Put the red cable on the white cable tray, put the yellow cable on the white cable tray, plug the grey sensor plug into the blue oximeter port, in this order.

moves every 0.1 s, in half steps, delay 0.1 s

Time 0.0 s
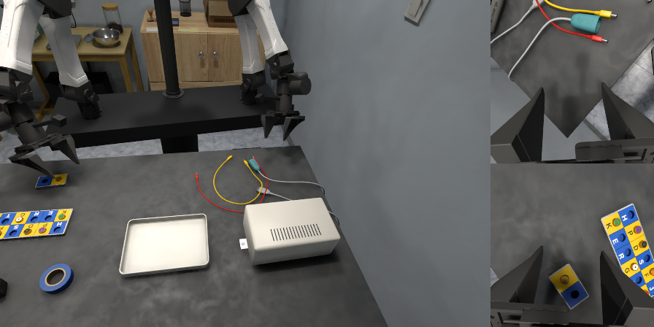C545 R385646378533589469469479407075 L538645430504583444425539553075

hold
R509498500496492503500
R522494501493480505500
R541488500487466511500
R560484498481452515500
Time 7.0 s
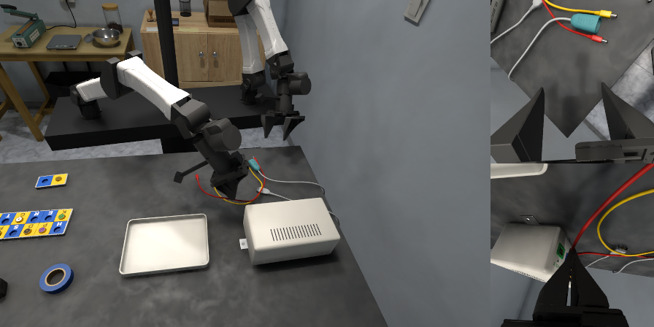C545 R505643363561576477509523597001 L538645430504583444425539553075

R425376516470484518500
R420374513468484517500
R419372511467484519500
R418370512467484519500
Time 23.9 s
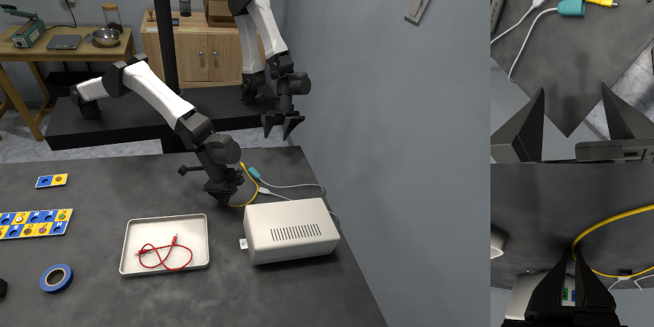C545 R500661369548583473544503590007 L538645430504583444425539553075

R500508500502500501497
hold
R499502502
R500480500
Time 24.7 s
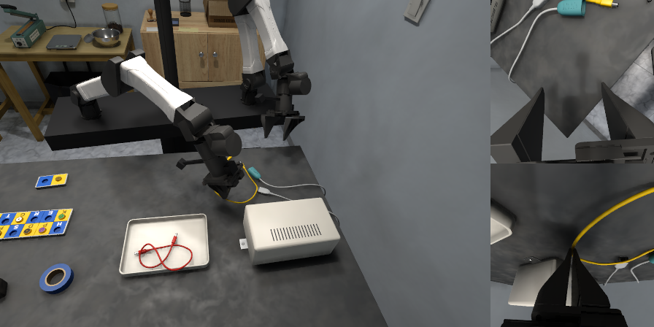C545 R499651369548584473543504590002 L538645430504583444425539553075

R451368498474478513500
R436360500468470517500
R427356501463466521500
R421358503463464523500
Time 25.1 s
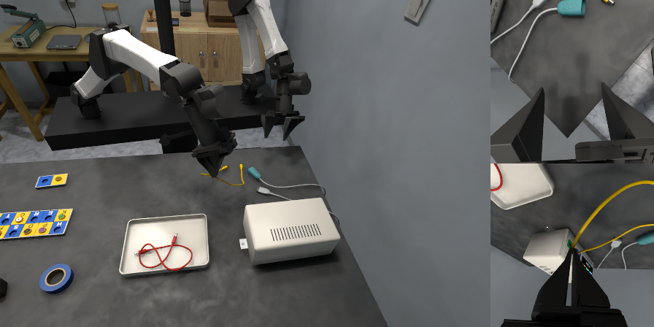C545 R490627369545583466528523593002 L538645430504583444425539553075

R422364505463464523500
R424366506461466522500
R431372501462466520500
R439392487466470520500
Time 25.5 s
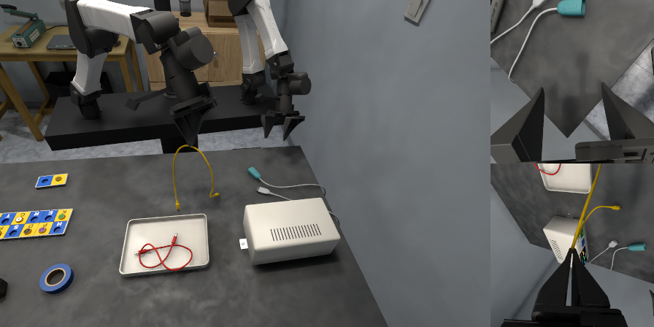C545 R476601369542579456502548588002 L538645430504583444425539553075

R446416473470472518500
R452438458473474517500
R453454445473474517500
R458470434474476515500
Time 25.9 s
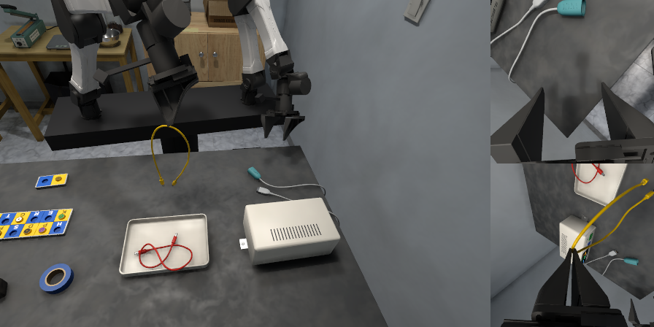C545 R466587364542575449481563575002 L538645430504583444425539553075

R463482425474478513500
R470490422475480512500
R475494420478480511500
R475496420478480511500
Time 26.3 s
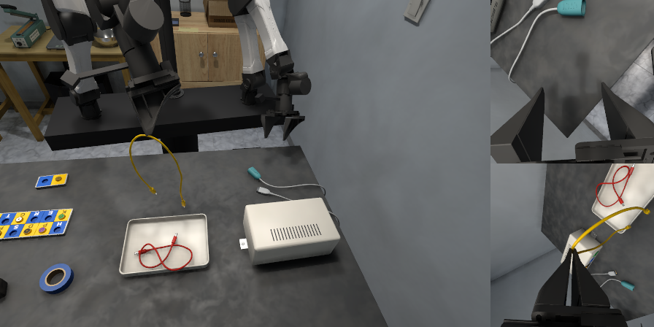C545 R459584350543570443465571561002 L538645430504583444425539553075

R475496420478480511500
R473500419478480511500
R472500421481482510500
R477500433484484509500
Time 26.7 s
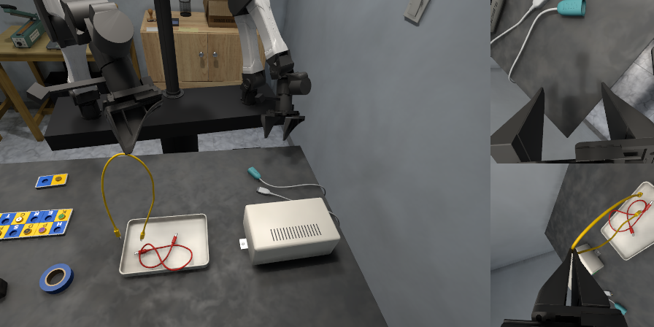C545 R454584335546565440453576546002 L538645430504583444425539553075

R483502448487488507500
R491500470491494504500
hold
hold
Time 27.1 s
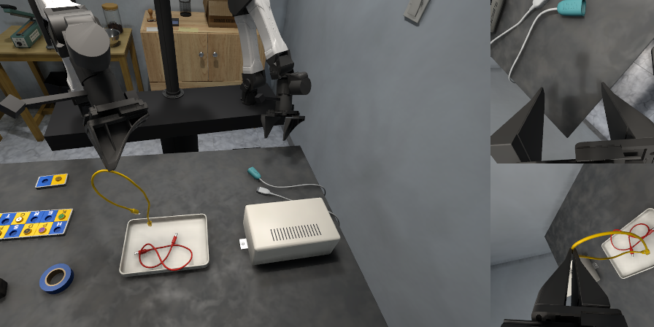C545 R451584327547563438447576537002 L538645430504583444425539553075

hold
hold
hold
hold
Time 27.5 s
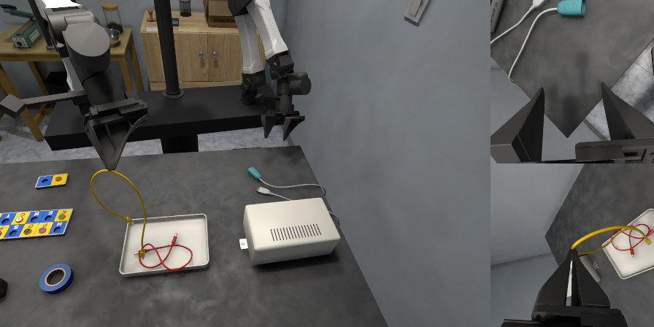C545 R451584327547563438447577537002 L538645430504583444425539553075

hold
hold
hold
hold
